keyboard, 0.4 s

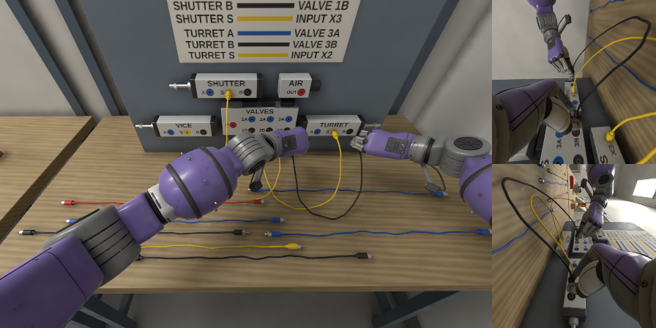R 320 404 490, -12 53 84, -98 -21 0, 0, tips 15 37 124, 16 59 126, 7 45 63, -10 43 56. L 126 398 489, 9 55 83, -98 20 -2, 1, tips 15 -36 124, 16 -58 126, 7 -45 63, -10 -43 56. Base. Head 0 45. Camera 527, 0 70 71, 100 0 0

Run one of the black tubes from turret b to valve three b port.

R> a1 f1 w19 k1 q1 x1 thumb -1 -5 2 index -1 6 2 L> a1 f1 w19 x1 thumb 0 5 2 index -1 -4 2
